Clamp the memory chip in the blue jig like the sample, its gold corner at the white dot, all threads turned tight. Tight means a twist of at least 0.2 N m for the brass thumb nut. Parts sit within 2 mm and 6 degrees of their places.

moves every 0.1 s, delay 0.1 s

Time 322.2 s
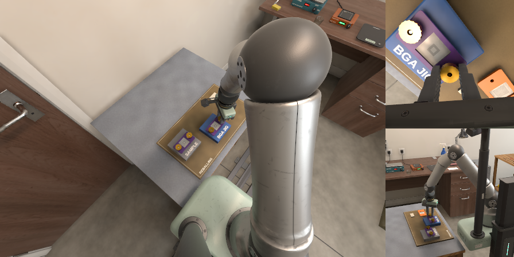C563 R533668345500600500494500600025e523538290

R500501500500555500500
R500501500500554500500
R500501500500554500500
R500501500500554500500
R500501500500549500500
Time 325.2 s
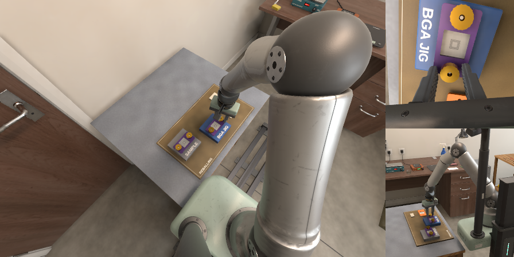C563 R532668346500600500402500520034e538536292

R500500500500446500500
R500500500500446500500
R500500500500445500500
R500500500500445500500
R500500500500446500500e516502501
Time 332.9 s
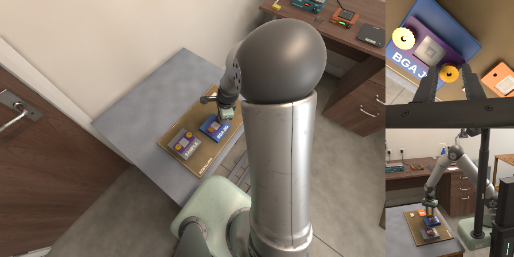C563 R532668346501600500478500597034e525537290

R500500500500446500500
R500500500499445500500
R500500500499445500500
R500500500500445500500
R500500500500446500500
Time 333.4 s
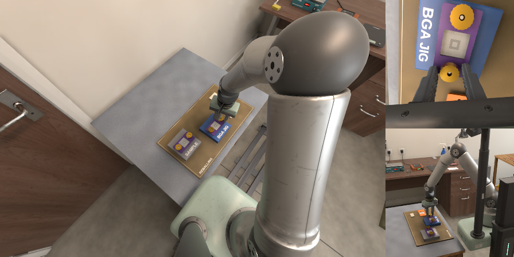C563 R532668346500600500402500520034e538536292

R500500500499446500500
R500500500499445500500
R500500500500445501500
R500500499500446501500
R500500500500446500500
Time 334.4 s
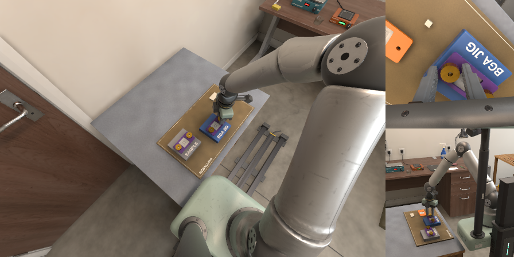C563 R532668346500600500531500405034e560540294

R500500500500446500500
R500500500500446500500
R500500500500445501500
R500500500500445500500
R500500500500449500500
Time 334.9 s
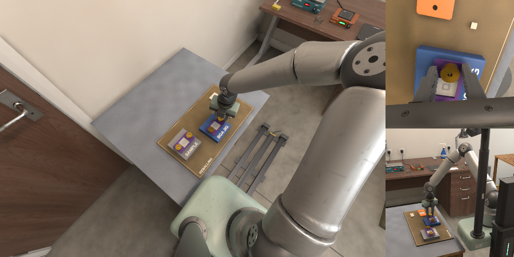C563 R532668346500600500598500479034e571544296

R500500500500455500500
R500500500500468500500
R500500500500485500500
hold
hold
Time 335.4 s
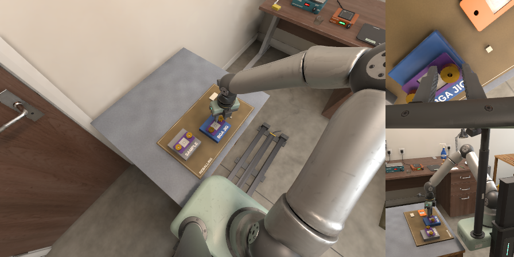C563 R532667346500600500596500527034e576547296

R500500500500501500466
hold
hold
hold
R500500500500509500500
R500500500500525500500
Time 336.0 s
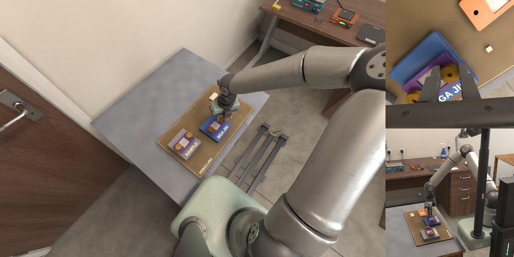C563 R532668346500600500596500526025e576547296

R500500500500540500500
R500500500500549500500
R500500500500553500500
R500500500500555500500
R500501500500555500500
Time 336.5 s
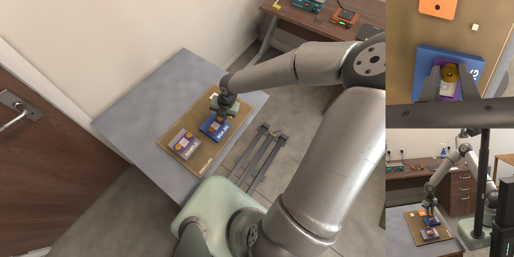C563 R533668346500600500583500444025e566542295

R499501500500554500500
R499501500500554500500
R499501500500555500500
R499501500500555500500
R499501500500555500500
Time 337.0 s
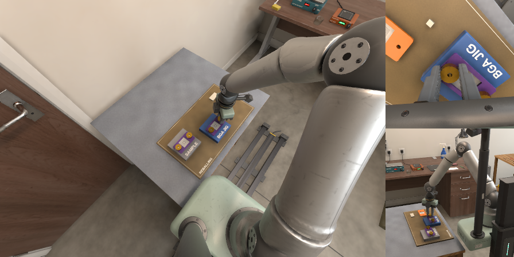C563 R533668345500600500494500400025e555538294

R499501501500555500500
R499501501500554500500
R499501501500554500500
R499501501500555500500
R500501501500555500500
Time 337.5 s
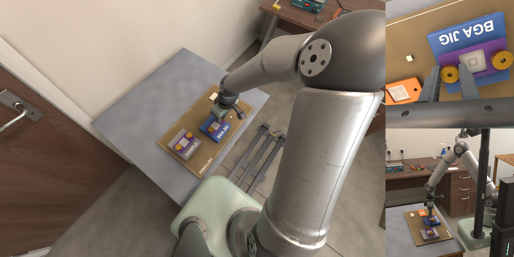C563 R533668345500600500411500455025e544536293

R500501501500555500500
R500501501500555500500
R500501501500554500500
R500501501500554500500
R500501501500555500500e476503498
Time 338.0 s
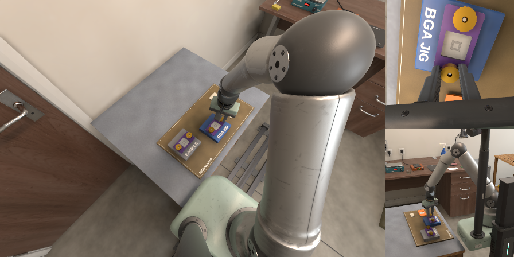C563 R532668345500600500411500545025e536536292

R501501501500555500500
R501501501500555500500
R501501501500555500500
R501501501500555499500
R501501500500554499500
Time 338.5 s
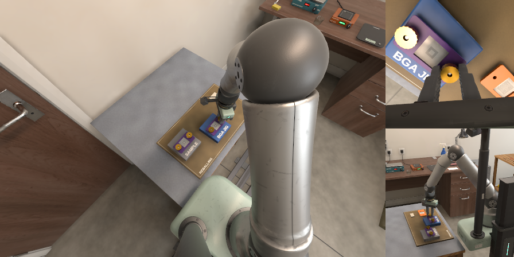C563 R532668345500600500505500600025e522538290

R501501500500554500500
R501501500500555500500
R501501500500555500500
R501501500499552500500
R501501500499546500500
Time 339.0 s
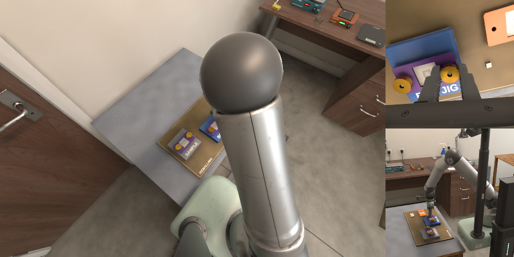C563 R532668346500600501583500555025e513541289

R500501500500532499500
R500501500500514499500
hold
R500501500500500500500
hold
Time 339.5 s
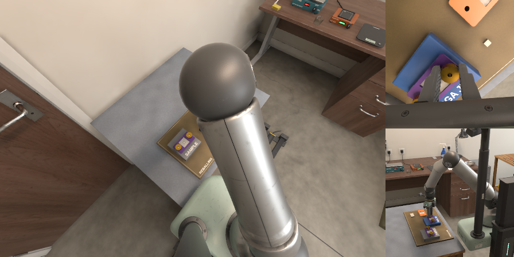C563 R532668346500600500599500510025e508543289

hold
R500501500500500500510
R500501500500500500509
hold
hold
R500500500500491500500
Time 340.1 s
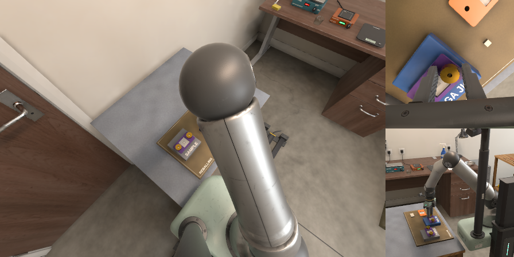C563 R532668346500600500600500510034e508543289

R500500500500474500500
R501500500500460500500
R500500500500451500500
R500499500500447500500
R500499499500446500500
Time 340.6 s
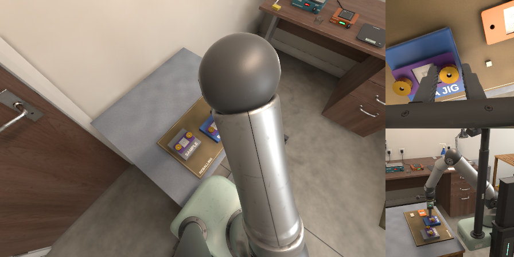C563 R533668346500600500566500575034e516540290

R500500500500445500500
R500500500500445500500
R500500501500446500500
R500500500499446500500
R500500500499445500500
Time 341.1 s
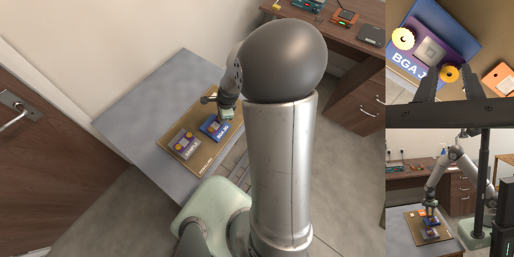C563 R533668346500600500468500595034e527537291

R500500500500445500500
R500500500500445500500
R500500500500446500500
R500500500500446501500
R500500499500445500500
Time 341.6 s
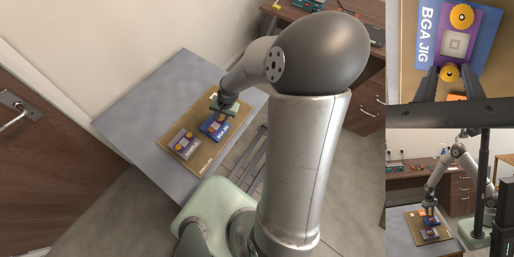C563 R532668346500600500402500520034e539536292

R500500500500445500500
R499500500499446500500e516501503
R500500500499446500500
R500500500500445500500
R501500500500445500500
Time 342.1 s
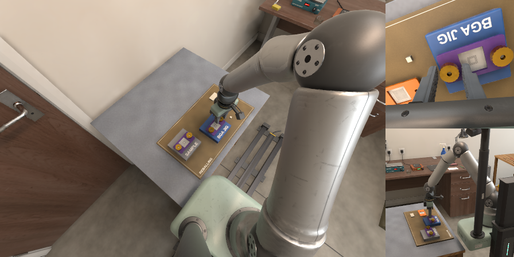C563 R533668346500600500433500425034e548537293

R500500500500446500500
R500500500500446500500
R500501499500445500500
R500501500500445501500
R500500500500446500500
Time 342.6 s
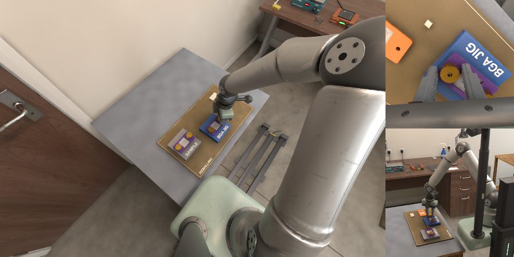C563 R532668345500600500521500402034e557539294

R500500500500446500500
R499500500500445500500
R501500500500445500500
R500500500500446500500
R500500500500449500500
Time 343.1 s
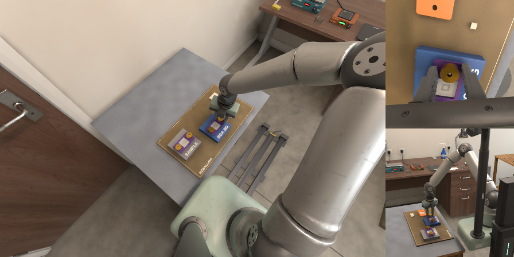C563 R532668346500600500598500479034e572544296

R500500500500455500500
R500500500500468500500
R500500500500485500500
hold
hold
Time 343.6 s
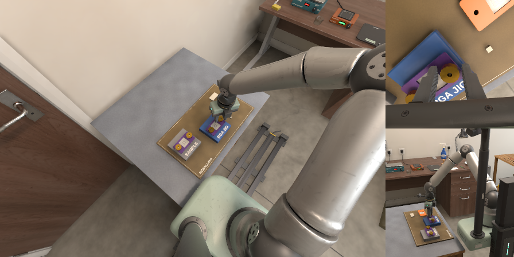C563 R532668345500600500596499527034e577547297

R500500500500501500466
hold
hold
hold
R500500500500509500500
R500500500500525500500
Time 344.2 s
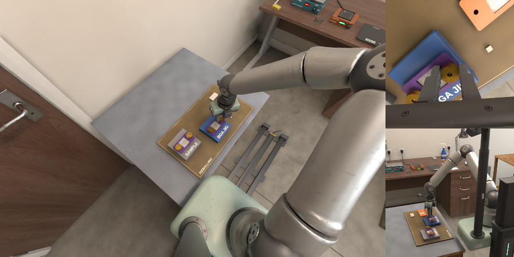C563 R532668345500600500597500524025e576547297

R500500500500540500500
R500500500500549500500e479489497
R500501500500553500500
R500501500500554500500
R500501500500555500500
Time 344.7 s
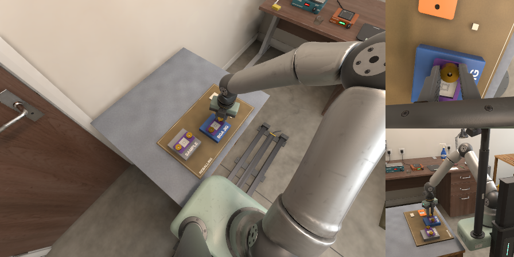C563 R533668346500600500583500444025e566542295

R500501500500555500500
R500501500500555500500
R500501500500555500500
R500501500500554500500
R500501500500554500500
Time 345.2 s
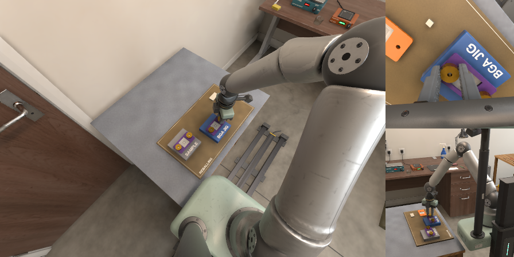C563 R533668345500600500494500400025e555538294

R500501500500555499500
R500501500500555499500
R500501500500555500500
R500501501500554500500
R500501501500554500500
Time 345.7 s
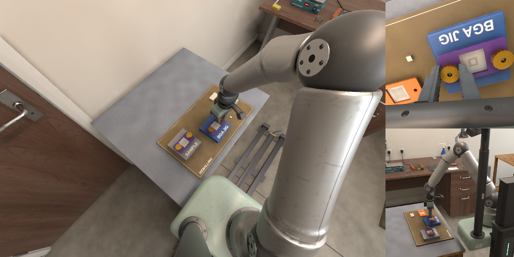C563 R532668345500600500416500446025e546537293

R500501501500555500500
R500501501500555500500
R500501501500555500500
R500501501500554500500e476501498
R500501501500554500500
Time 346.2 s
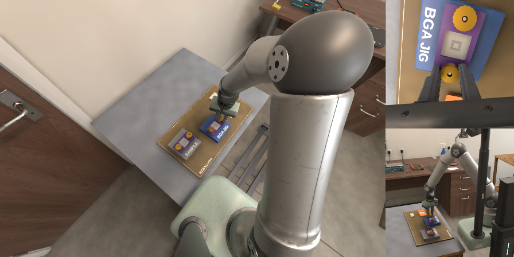C563 R532668345500600500416500555025e533537292

R500501501500555499500
R500501500500555499500
R500501500500554500500
R500501500500554500500
R500501500500555500500
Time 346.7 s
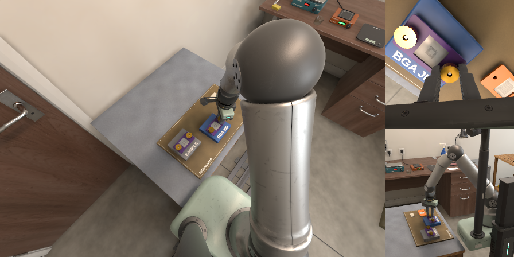C563 R532668345500600500505500600025e522538290

R500501500500555499500
R500501500500555499500
R500501500500555500500
R500501500500551500500
R500501500500545500500
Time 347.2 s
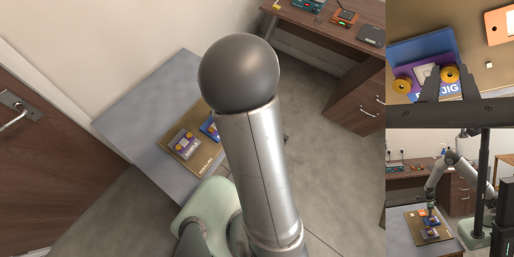C563 R532668346500600500588500547026e511542289

R500501500500533500500
R500501500500516500500
hold
hold
R500501500500500500510
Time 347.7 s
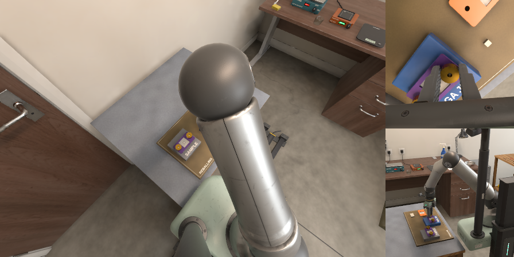C563 R532668346500600500599500510025e507544289

R500501500500500500509
hold
hold
R500499500
R500494500
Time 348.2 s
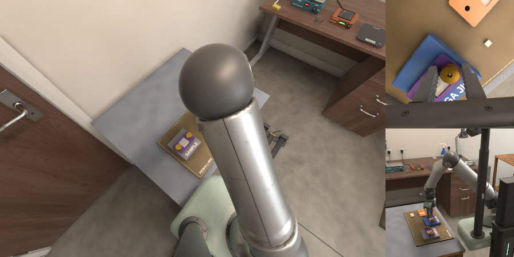C563 R532668346500600500599500510034e508544289

R500488500
R500478500
R500470500
R500468500
R500472500500500500526
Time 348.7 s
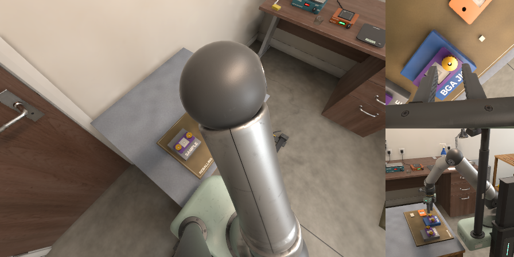C563 R532656346500600500599500510034e509537282

R500480500
R500488499
R500495500
R500499500
hold
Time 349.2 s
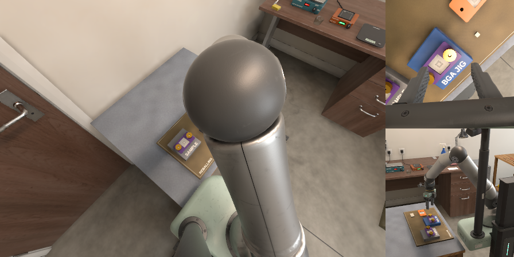C563 R532650346500600500599500510060e510535278

hold
hold
hold
hold
hold
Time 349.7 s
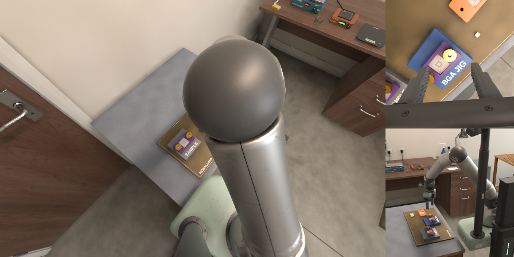C563 R532650346500600500599500510060e510535278

hold
hold
hold
hold
hold
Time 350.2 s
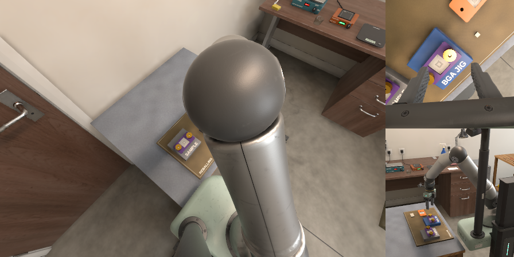C563 R532650346500600500599500510060e510535278

done
